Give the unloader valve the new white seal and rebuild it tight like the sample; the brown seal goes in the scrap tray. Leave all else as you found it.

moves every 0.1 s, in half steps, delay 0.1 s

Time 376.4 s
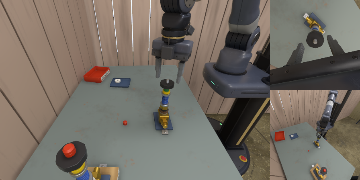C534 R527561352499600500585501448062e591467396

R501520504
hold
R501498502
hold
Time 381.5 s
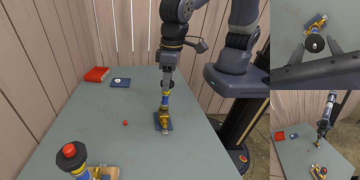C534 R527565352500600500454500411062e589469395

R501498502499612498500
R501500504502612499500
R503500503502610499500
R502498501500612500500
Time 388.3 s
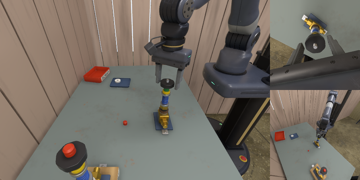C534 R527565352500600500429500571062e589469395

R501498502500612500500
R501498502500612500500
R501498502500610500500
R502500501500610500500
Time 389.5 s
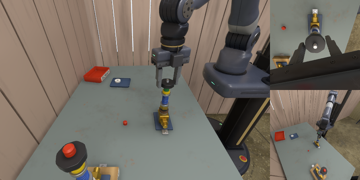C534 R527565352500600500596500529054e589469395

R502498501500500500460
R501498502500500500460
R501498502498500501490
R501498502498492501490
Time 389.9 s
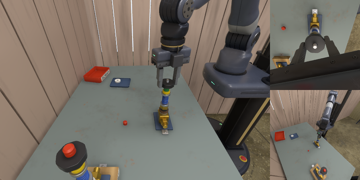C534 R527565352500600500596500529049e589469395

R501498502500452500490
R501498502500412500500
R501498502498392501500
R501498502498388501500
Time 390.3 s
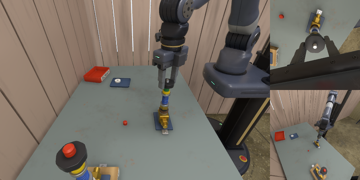C534 R527565352500600500575500567049e589469395

R501498502498386501500
R501498502498388501500
R501498502498390501500
R501498502498388501500
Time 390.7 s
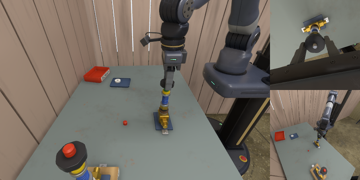C534 R527565352500600501510499599049e589469395

R500498500498388501500
R500498500498388499500
R500498500496388499500
R500498500496386499500
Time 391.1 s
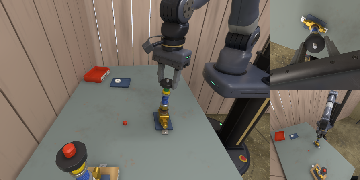C534 R527565352500600501426499567049e589469395

R500498500498386499500
R502498499498388499500
R502498499498390499500
R502498499498388499500
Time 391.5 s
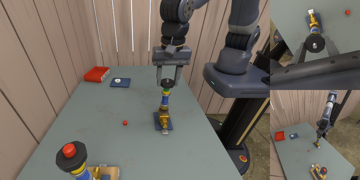C534 R527565352499600501401499489049e589468395

R502498499498388499500
R502498499499388498500
R502498501499388498500
R502498501499388498500
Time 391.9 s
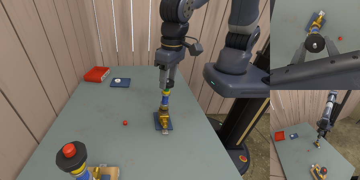C534 R527565352499600500442500419049e589468395

R502498501499390498500
R502498501499396498500
R502498501499434498500
R502498501500476500500
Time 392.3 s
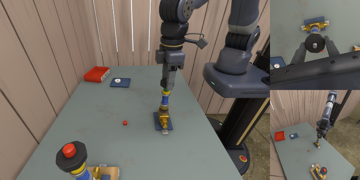C534 R527565352500600500515500401049e589469395

hold
hold
R502498501500502500513
R502498501500512500500
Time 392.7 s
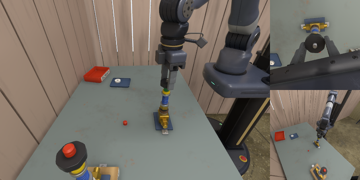C534 R527565352500600500519500402049e589469395

R502498501500550500500
R501498502500590500500
R501498504500608500500
R501500504500610500500
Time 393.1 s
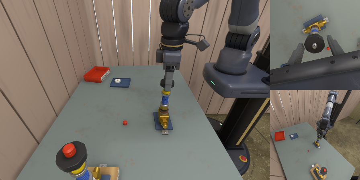C534 R527565352500600500473500404062e589469395

R501500502500612500500
R501498502500610500500
R502498501500610500500
R503498503499612498500
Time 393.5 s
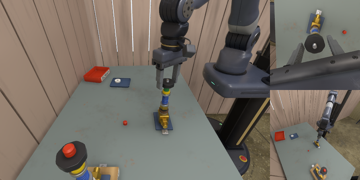C534 R527565352500600500411500455062e589468395

R501498502499612498500
R501498502502612499500
R502498501502612499500
R502498501500612500500
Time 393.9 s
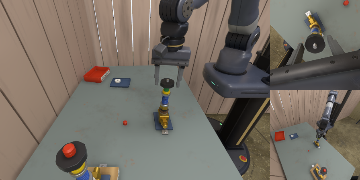C534 R527565352500600500407500536062e589469395

R501498504500610500500
R501498504500610500500
R501498502500612500500
R501500502500612500500
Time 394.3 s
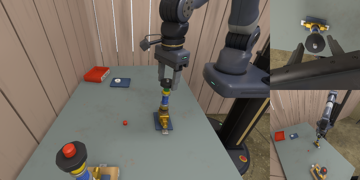C534 R527565352500600500464500593062e589468395

R501500502500610500500
R503498503500612500500
R503498503500612500500
R501498502500612500492
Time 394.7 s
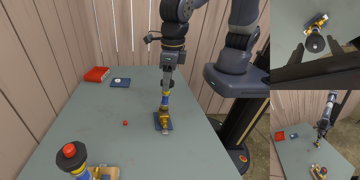C534 R527565352499600500545500589062e589468395

R501498502499610498500
R502498501499604498500
R502498501500566500500
R501498502
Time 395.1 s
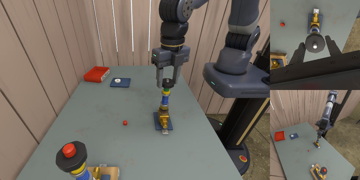C534 R527565352500600500595500533054e589468395

hold
R501498504500500500460
R502500501500500500460
R502500501500500500460
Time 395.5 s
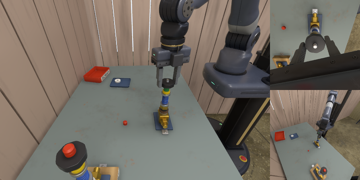C534 R527565352500600500596500529049e589468395

R501500502500500500490
R501500502500492500490
R501500502500454500490
R501498502500412500500
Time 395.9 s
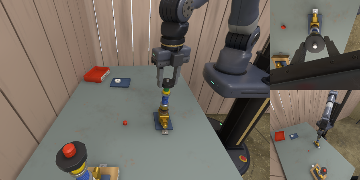C534 R527565352500600500594500535048e589468395

R501498502498392501500
R501498502498388501500
R501498502498388501500
R501498502498388501500
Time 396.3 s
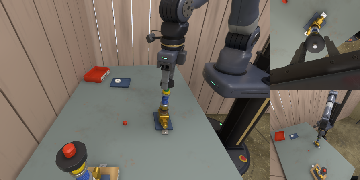C534 R527565352500600500540500591048e589469395

R501498502498388501500
R501498502498390501500
R500498500498388501500
R500498500498386499500
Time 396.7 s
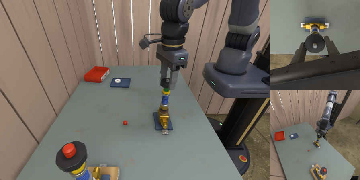C534 R527565352500600501459499591048e589469395

R500498500498388499500
R500498500496388499500
R500498500496390499500
R502498499498388499500
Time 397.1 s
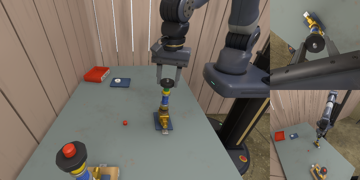C534 R527565352499600501405499531048e589468395

R502498499498388499500
R502498499498388499500
R502498501498388499500
R502498501499388498500
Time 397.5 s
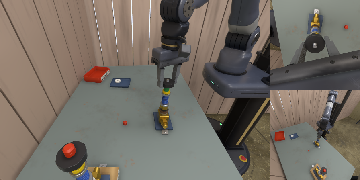C534 R527565352499600500413499450048e590468395

R502498501499388498500
R502498501499388498500
R502498501499388498500
R502498501499396498500
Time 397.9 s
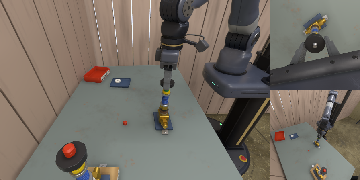C534 R527564352500600500479500402048e590468396

R502498501500434500500
R502500501500476500500
hold
hold
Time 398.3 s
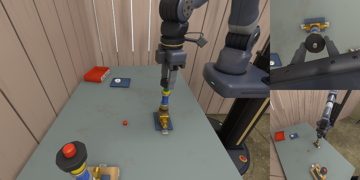C534 R527564352500600500519500402048e589468395

R502500501500502500513
R502500501500512500500
R502500501500550500500
R501498502500590500500
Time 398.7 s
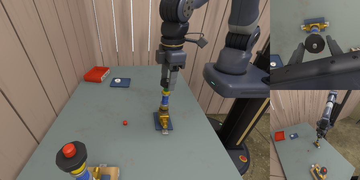C534 R527565352500600500511500401061e589468395

R501496502500606500500
R501498502500610500500
R501498504500612500500
R501498504500612500500
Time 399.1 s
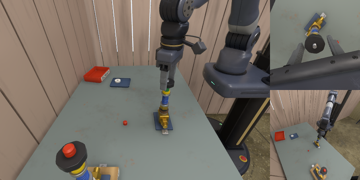C534 R527565352500600500437500422061e589468395

R501498502500612500500
R502498501501610498500
R502498501501610498500
R501500502500612500500
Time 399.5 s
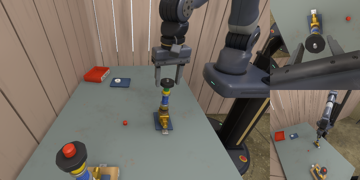C534 R527564352501600500400501495061e589468395

R501498502500612500500
R501498504500612500500
R501498504500610500500
R502498501500610500500
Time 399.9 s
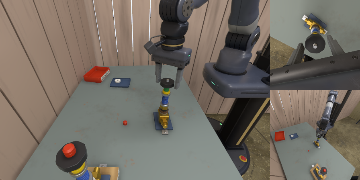C534 R527565352500600500429500570061e589468395

R502498501502612499500
R501498502502612499500
R501500502500612500500
R501500504500610500500
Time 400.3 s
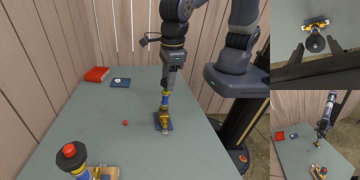C534 R527564352500600500505500600061e589468395

R501498504500610500500
R501498502500612500492
R502498501500612500500
R502498501500604500500
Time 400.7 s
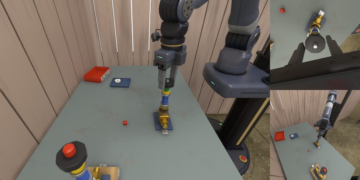C534 R527565352500600500577500564054e589468395

R502498501500566500500
hold
hold
R501498504500500500460
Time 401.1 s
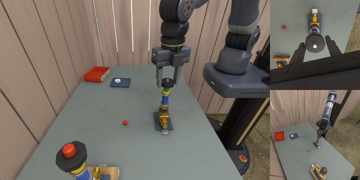C534 R527565352500600500596500529053e589468395

R501498504500500500460
R501498502500500500460
R501498502500500500490
R501498502500492500490
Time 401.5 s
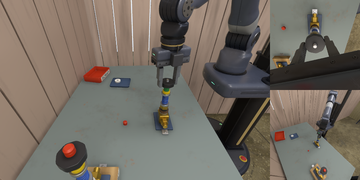C534 R527565352500600500596500529048e589469395

R501498502498452501490
R501498502498412501500
R501498502498394501500
R501498502498388501500
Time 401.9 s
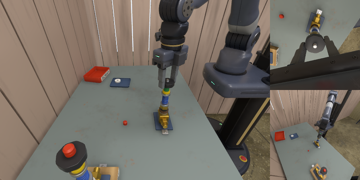C534 R527565352500600500574500567048e589468395

R501498502498388501500
R501498502498388501500
R501498502498388501500
R501498502498390501500
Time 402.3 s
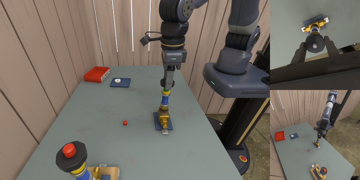C534 R527564352500600501500499600048e589469395

R500498500496388501500
R500498500496388501500
R500498500496388499500
R500498500498388499500
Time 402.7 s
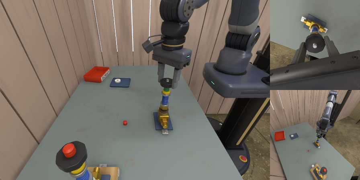C534 R527564352500600501426499567048e589468395

R500498500498388499500
R502498499498388499500
R502498499498388499500
R502498501498388499500
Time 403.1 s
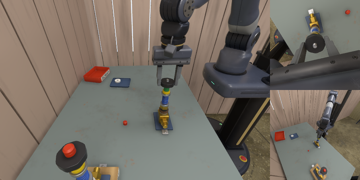C534 R527564352499600501401500489048e589468395

R502498501498388499500
R502498501498388499500
R502498501499388498500
R502498501499388498500
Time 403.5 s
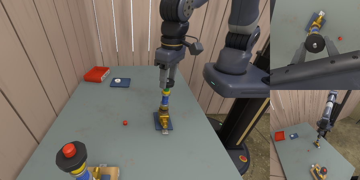C534 R527564352500600500442500419048e590468396

R502498501500388500500
R502498501500396500500
R502498501500436500500
R502498501500478500500
